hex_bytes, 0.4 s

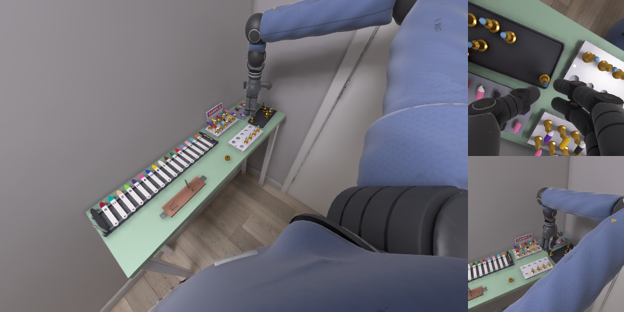R 94 495 727, 0 100 -3, -26 -3 -96, 17, tips 0 -20 176, 15 20 178, -15 19 178. Base. Camera 572, 0 77 64, 100 0 0

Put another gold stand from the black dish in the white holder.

7FF7F48C9800800800E38800800800800800800800800800800800800
